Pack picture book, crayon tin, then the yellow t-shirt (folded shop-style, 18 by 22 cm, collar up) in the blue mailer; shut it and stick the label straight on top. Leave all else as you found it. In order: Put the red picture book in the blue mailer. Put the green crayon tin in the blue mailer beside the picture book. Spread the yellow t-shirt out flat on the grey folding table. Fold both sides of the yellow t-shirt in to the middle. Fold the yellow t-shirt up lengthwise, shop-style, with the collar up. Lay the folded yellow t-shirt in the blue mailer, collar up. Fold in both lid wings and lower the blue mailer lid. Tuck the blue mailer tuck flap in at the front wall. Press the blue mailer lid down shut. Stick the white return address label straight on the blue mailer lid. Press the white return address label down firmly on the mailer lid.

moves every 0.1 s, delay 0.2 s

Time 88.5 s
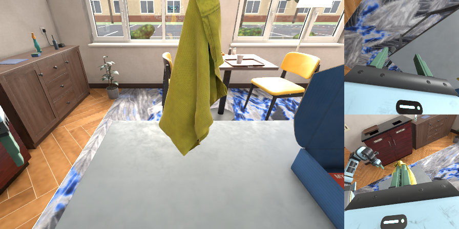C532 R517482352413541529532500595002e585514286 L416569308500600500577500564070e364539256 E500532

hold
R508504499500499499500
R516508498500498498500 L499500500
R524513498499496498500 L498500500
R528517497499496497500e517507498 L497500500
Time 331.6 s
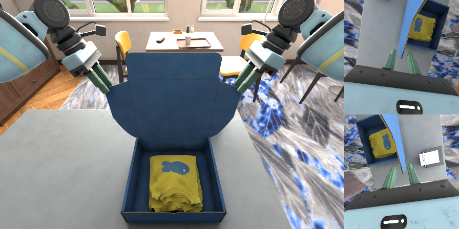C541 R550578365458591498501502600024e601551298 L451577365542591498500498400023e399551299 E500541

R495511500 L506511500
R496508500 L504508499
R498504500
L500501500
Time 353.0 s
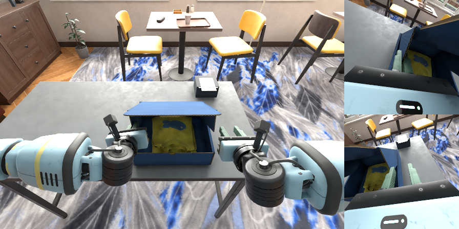C546 R544610337498539592600500502034e619567283 L467616351497539592599489508004e394577291 E500546

R505494500502484500500
R504494500503484499500
R504494501505483498500
R503494501506483497500
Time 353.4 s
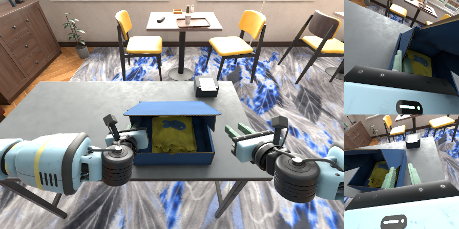C546 R547607337473537589596502528034e631561271 L467616351497539592599489508004e393577291 E500546

R502494500506484496500
R501494500507484496503e508493484
R501494500507484496500
R500493500507485496500
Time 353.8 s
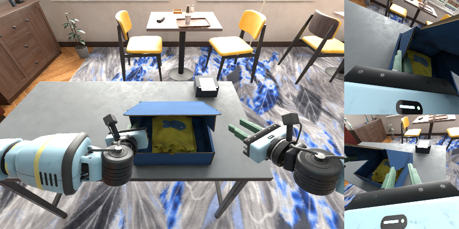C546 R548604337454531583586494550034e637559260 L467616351497540592599489508004e393577291 E500546

R500493500508485496500
R499493500508485496500
R499494500507487496500
R499496500505491497500
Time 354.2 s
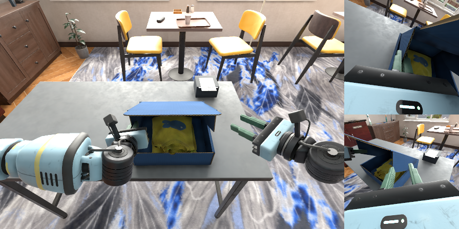C546 R548602337437526574572482567037e640558255 L467616351497539592599489508004e394577291 E500546

R498497500503493499500
R497496499503493499500
R498497499503494499500
R499498500504495499500
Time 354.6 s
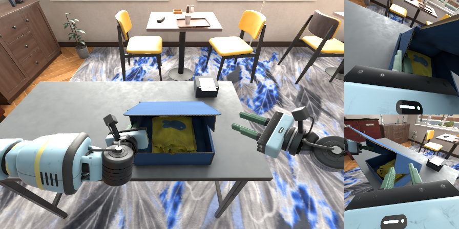C546 R548600337428524566561475575037e640561252 L467616351497539592599489508004e394577291 E500546

R499498501504494499500
R500497500504494499500
R502497500504495499500e496522492
R501496501503495499500
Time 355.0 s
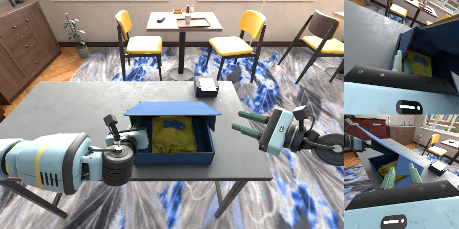C546 R547599337423522560553470579037e640571248 L467616351497539592599489508004e393577291 E500546

R499496501504493498500
R498495500507490498500
R498494499508487499500
R497493500509485499500
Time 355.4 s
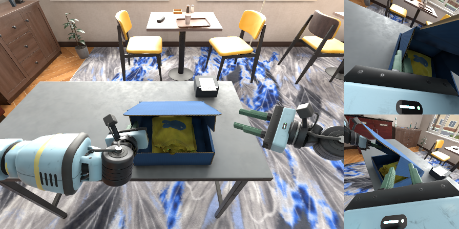C546 R547597337418521553544463582037e638578246 L467616351497539592599489508004e393577291 E500546

R496492500510485499500
R496492500510485500500
R496492499510486501500
R496492499510486502500
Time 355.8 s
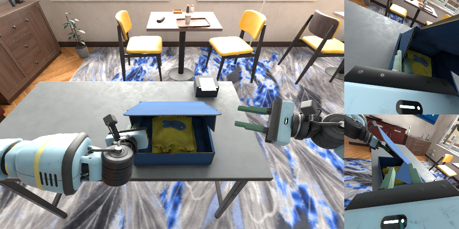C546 R546594337408515537525451584037e633587248 L467616350497539592599489508004e393577291 E500546

R496493500510486503503
R495492500510486503500
R495492500510486504500
R495492500510487505500
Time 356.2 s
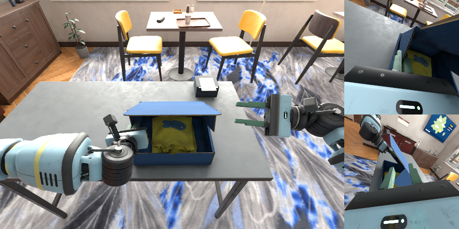C546 R544591336402507518510439579041e627593254 L467616351497539592599489508004e393577291 E500546

R496493500508489504500
R498496500505494502500
hold
hold
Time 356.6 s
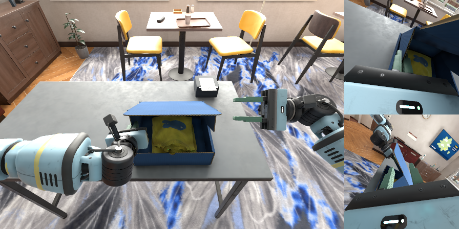C546 R543588336400501502501430572040e620597262 L467616350497539592599489508004e393577291 E500546

R497501497502500500500
R494502495505500500496
R491503494507500500500
R488503493509501500493
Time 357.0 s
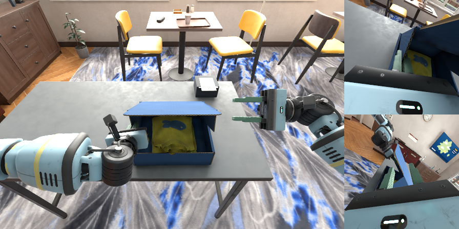C546 R542588335400500500500427569040e619597263 L467616351497539592599489508004e393577291 E500546

R484502495509501500500
R482501497508500500493
R482500499e490507504
R483500500501500500496
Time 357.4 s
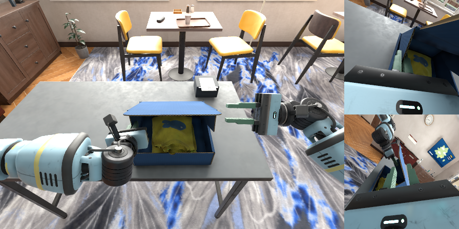C546 R536589333400500501501419559023e618600262 L467616351497539592599489508004e393577291 E500546

R486500500
R491500500
R496500500
hold
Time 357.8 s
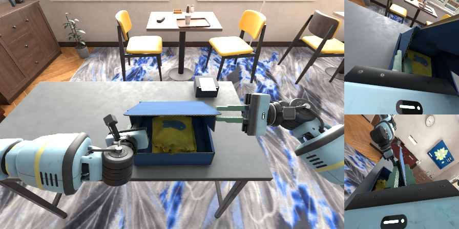C546 R529589333400500500500418557018e615602264 L467616351497539592599489508004e394577291 E500546

hold
R500500500500500500482
hold
hold
hold
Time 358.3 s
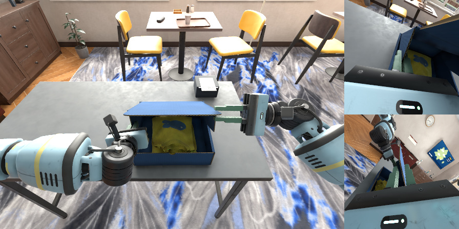C546 R529589333400500500500418557015e614602264 L467616351497539592599489508004e393577291 E500546

hold
hold
L500501500500500500513
hold
hold
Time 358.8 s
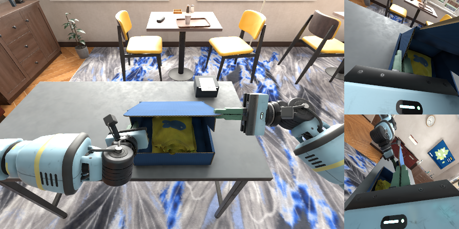C546 R529589333400500500500418557002e614602264 L467616351497539592599489508004e393577291 E500546

hold
L500499497500500500497
L499496491500501502500
L498492481500503505513
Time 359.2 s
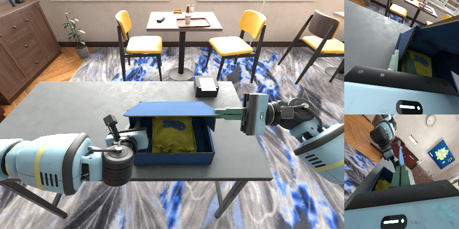C546 R529589333400500500500418557002e614602264 L467616351497539592599489508017e393577291 E500546

L497488471500505506500e491492497
L491487470500505506505e486490494
L482488476500503505500e480490488
L470490484500502503496e471488479
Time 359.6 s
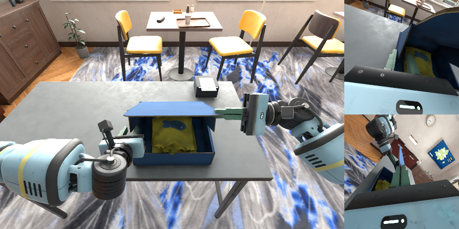C546 R529589333400500500500418557002e614602264 L466612341500539592600496502028e391575290 E500546

L460492491e462484470
L460490498496500501491e463478470
L470483503489499500500e473471478
L481477508484499500495e483467487
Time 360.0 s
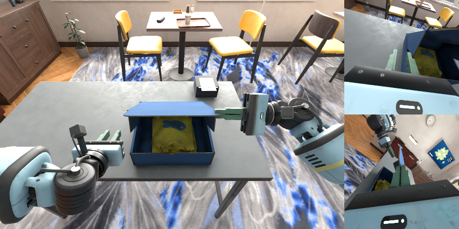C546 R529589333400500500500418557002e615602264 L452608335500540592600500500019e378570282 E500546

L489472511483500500500e491467494
L498468512483500500497e500469504
L510465511484500500500e512470516
L523467510485500500500
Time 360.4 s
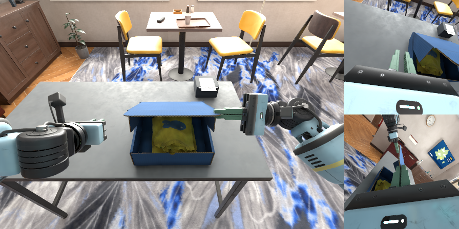C546 R529589333400501500500418557002e614602264 L444600338500557582600500500014e370557275 E500546

L533472511485500500500
L538481511486500500497
L537493512489500500500
L536501514492500500500e537493526
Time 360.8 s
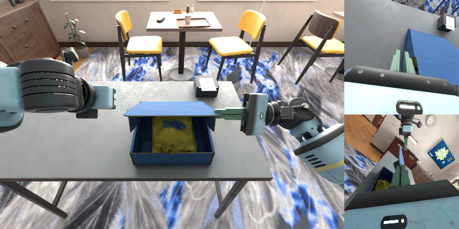C546 R529589333400501500500418557002e614602264 L455584343500576565600500500005e378545285 E500546

L537507516493500500500e538496524
L537511516495500500500e538501522
L534516515495500500500e534505518
L528516512496500500500
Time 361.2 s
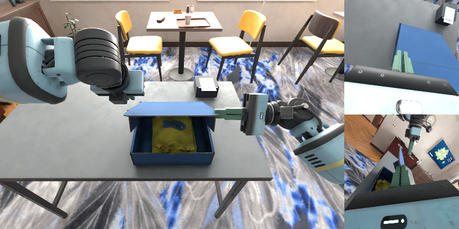C546 R529589333400501500500418557002e614602264 L472585350500584555600500500005e395542297 E500546

L521513509497500500500
L513510506
L505504503
hold
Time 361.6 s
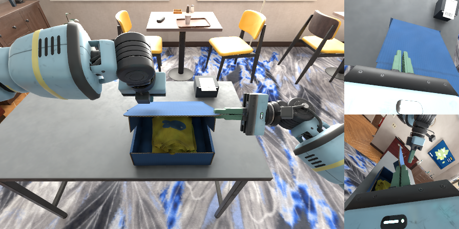C546 R529589333400501500500418557002e614602264 L483591354500587550600501500005e408544303 E500546

hold
R500501500503500501500 L500501499
R500503499506500501500
R500504498509500501500 L500502499
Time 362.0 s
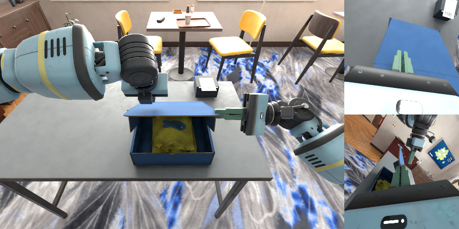C546 R529589333400500500500417556002e614602264 L483591354500587550600500500005e410545304 E500546

R500505498512500500500 L500502499
R500506498514500500500 L500503498
R500507498515501501500 L500503498
R500507497516501501500 L500503498
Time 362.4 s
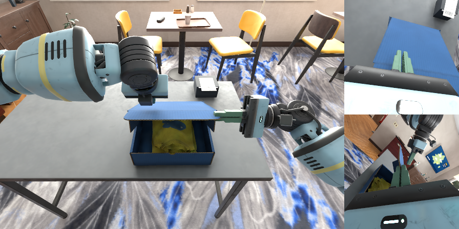C546 R529591332400501500499410544002e614604263 L483592354500587550600500500005e409545304 E500546

R500507498516501500500 L500503498
R500507498517500500500 L500503498
R500507499517500500500 L500504498
R500508499516500500500 L500504498
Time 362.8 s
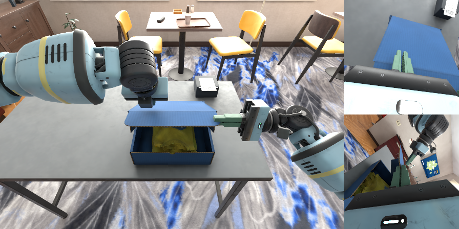C546 R529594331400500500500403526002e612606261 L483593353500587550600500500005e409546304 E500546

R500508499516500500500 L499504498
R500509499516500500500 L500503498
R500508500516501500500 L500503498
R500509500516501500500 L500503498
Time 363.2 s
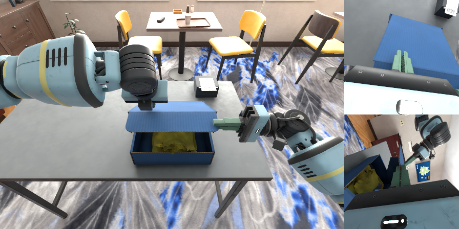C546 R529597330400501500499400503002e610609259 L483595352500587550600500500005e409547303 E500546

R500509501516500500500 L500504498
R500509501516500500500 L500503498
R500509501516500500500 L500503498
R500510501515501500500 L500503498
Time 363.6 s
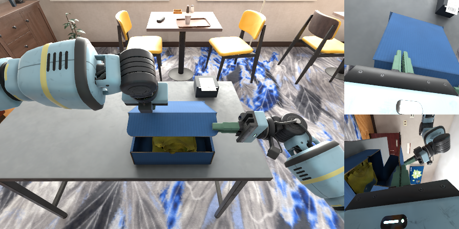C546 R529601330400500500500402480002e608612258 L483596351500587550600500500005e409547304 E500546

R500510501516501500500 L500503498
R500510501516501500500 L500503498
R500510502516500500500 L500504499
R500510502515500500500 L500504499
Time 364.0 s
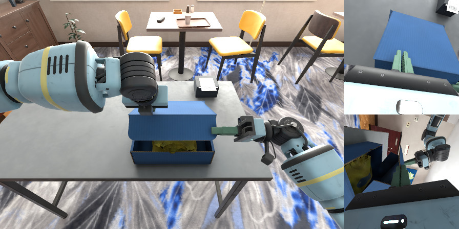C546 R529606330400500500500410456002e605614257 L483598350500587550600500500005e408548303 E500546

R499509502515501500500 L500503498
R499509502516501500500 L500503498
R500509503516501500500 L500503498
R500510503516500500500 L500504498
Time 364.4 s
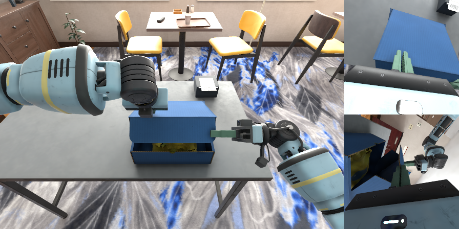C546 R529610331400500500500422437002e602616257 L483599349500587550600500500005e408549303 E500546

R500510503516500500500 L500504498
R500509503515501500500 L500503499
R500509504515501500500 L500503499
R500509504516501500500 L500503498
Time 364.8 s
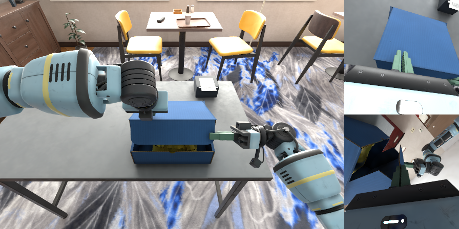C546 R529614332400500500500439421002e599618257 L483601349500587550600500500005e408550303 E500546

R499509504515501500500 L500503498
R500510504515501500500 L500503499
R500510504516501500500 L500504499
R500509503514501500500 L500504498
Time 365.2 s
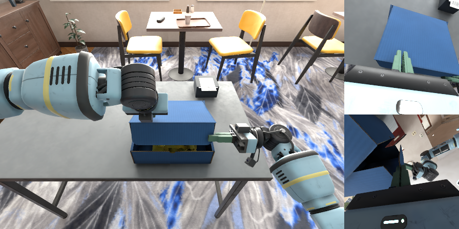C546 R529618334400500500500458409002e596619258 L483602348500587550600500500005e408551303 E500546

R500509502512500500500
R500508501509500500500 L500502499
R500506501506501500500
R500504501504501500500
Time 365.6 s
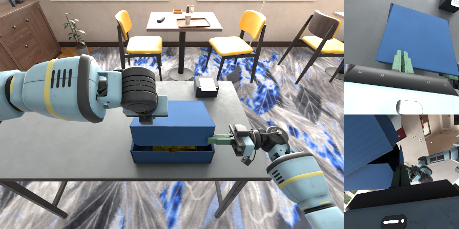C546 R529621335400500500500475403002e594620259 L483603347500587550600500500005e408551303 E500546

hold
hold
R500501501502500500500 L500503498
R500502501504500500500 L500505497
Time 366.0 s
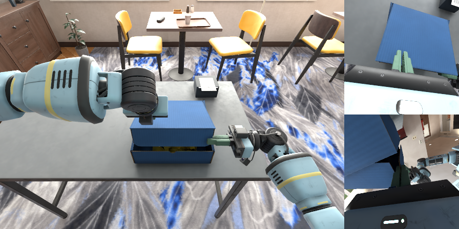C546 R529623335400500500500481402002e593620259 L483604347500587550600500500005e408552303 E500546

R500504501505501500500 L500507496
R500505501505501500500 L500508494e499501500
R500507500505501500500 L500510494e499502500
R500508500505500500500 L500511494e499504500
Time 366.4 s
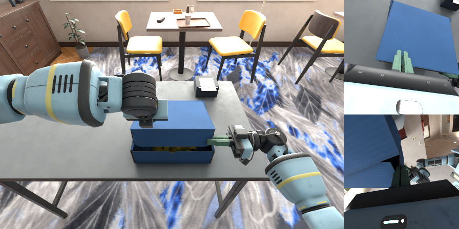C546 R529624335400500500500486401002e593620259 L483606346500587550600500500005e407553303 E500546

R500509499505500500500 L500512494
R499508499504501499500 L501512495
R499507499504501499500 L501511497
R500507500504500499500 L500510497
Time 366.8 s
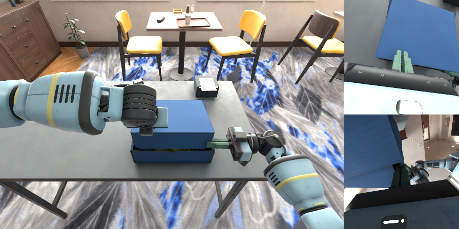C546 R529627334400500500500491400002e592621259 L483611343500587550600500500005e407554303 E500546

R500506500 L499508498
R500503500502500499500 L500505499
R500502500 L500503499
hold
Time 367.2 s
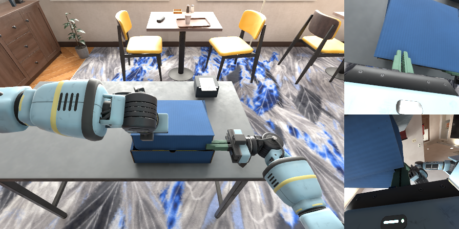C546 R529630334400500500500495400002e591621258 L483614342500586550600500500005e407556303 E500546

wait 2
L500502499
R500501500502501500510 L500503499
R500500499
R500498498
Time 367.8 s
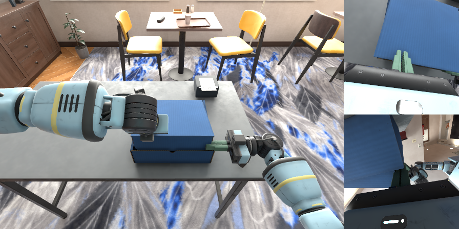C546 R529630334400500500500495400002e591621258 L483615342500586550600500500005e407557303 E500546

R503498497500500499500 L500501499
R507500497 L500502499
R511499498
R514499499
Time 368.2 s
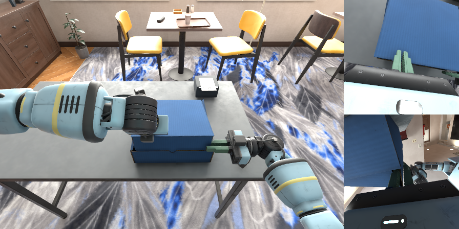C546 R529630333400500500500496400012e591621257 L483615342500586550600500500005e407557303 E500546

R516498499500500500503
R517498499500500500506
R518497500
R518496501500500500504
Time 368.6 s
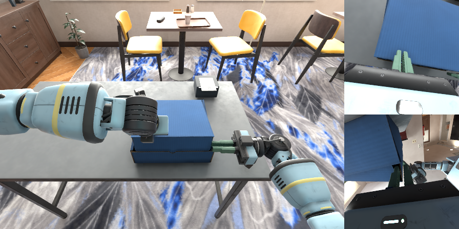C546 R535629333400500500500496400014e594620256 L483616341500586550600500500005e407558303 E500546

R516495500e503497500
R513495500e502497500
R507497500e503498500
R503499500
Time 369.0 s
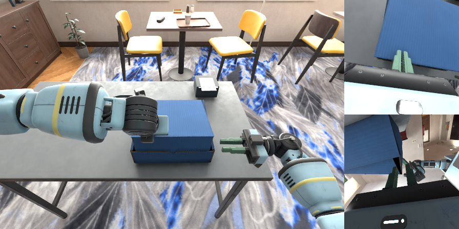C546 R542628333400500500499496400022e597619256 L483616341500586550600500500005e407558303 E500546

hold
hold
L500502499
L500505499
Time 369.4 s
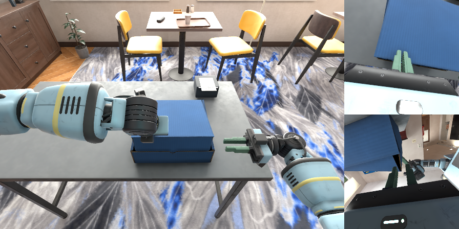C546 R544627333400500500500496400022e598619256 L483616342500587550600500500005e407558303 E500546

L500509498
L500510497
L500511497
L500512497
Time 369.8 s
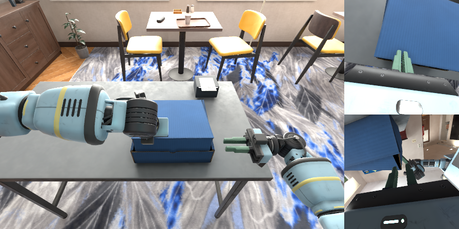C546 R544627333400500500500496400022e598619256 L483618341500586550600500500005e408559303 E500546

L500513497
L500512497
L500512498
L500512499e501503500
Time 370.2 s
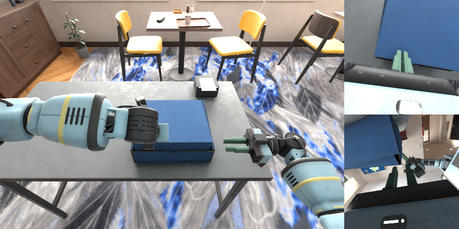C546 R544627333400500500500496400022e598619256 L483623340500586550600500500005e408562302 E500546

L500511499
L500509499
L500508500
L500506500
